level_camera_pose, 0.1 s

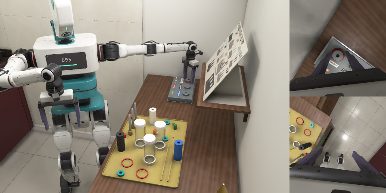R -373 733 948, 0 100 0, -98 0 -17, 128. L 309 939 1737, 0 100 0, 52 0 -85, 69. Base. Camera 985, -1 53 85, 100 1 0
R407683487500600500402500483128 L577735684500600500552500415069 B500500500

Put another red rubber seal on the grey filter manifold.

L577732684500600500552500415069
